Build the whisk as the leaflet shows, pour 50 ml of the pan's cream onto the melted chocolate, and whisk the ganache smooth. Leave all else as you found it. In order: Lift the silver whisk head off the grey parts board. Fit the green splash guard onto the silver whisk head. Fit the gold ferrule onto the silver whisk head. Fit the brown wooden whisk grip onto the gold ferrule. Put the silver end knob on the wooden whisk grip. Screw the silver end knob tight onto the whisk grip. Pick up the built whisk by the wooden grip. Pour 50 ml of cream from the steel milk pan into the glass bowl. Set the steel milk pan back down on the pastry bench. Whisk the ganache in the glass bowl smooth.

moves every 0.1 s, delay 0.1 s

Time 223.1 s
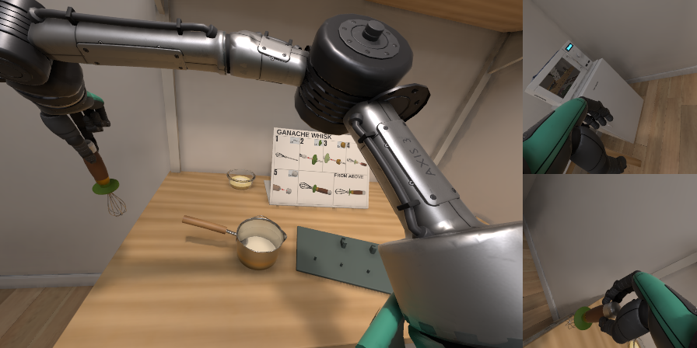C527 R426542337501596527436480574017t515530624i523561625m506562625r490543556l478542551e528500311 L361570196485599503577514438060t515491625i521416625m504415625r488415622l473413609e428589143 E462518

R528499535500503501500e525503510
R531499539500504501500e527503509
R531499540e526505509
R531499540501503500500
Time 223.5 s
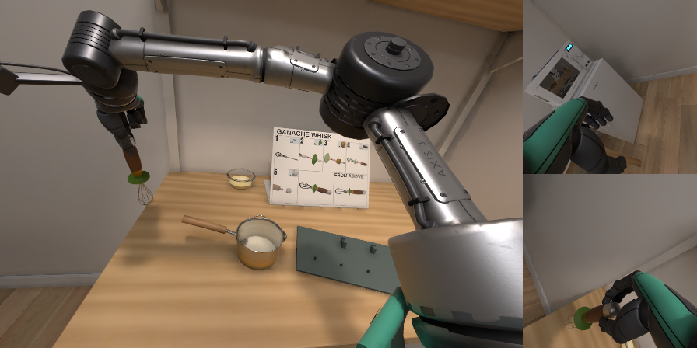C527 R438542352501596526440479577017t515530624i523561625m506562625r490543556l478542551e539501315 L361569196485599503577514438060t515491625i521416625m504415625r488415622l473413609e427588142 E462518

R532500540501504500500
R532500540500504501500
R531500540500503501500e521508506
R531500539500503501500e518506504
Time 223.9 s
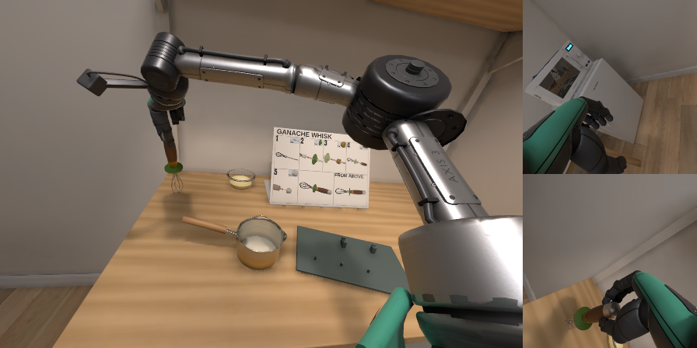C527 R451543370501596527444479580017t515530624i523561625m506562625r490543556l478542551e549506319 L361569196485599503577514438060t515491625i521416625m504415625r488415622l473413609e427588142 E462518

R531499539501504501500e516508504
R531500539501503500500e514509504
R531500540500503500500e512508503
R531499540500503501500e510508503
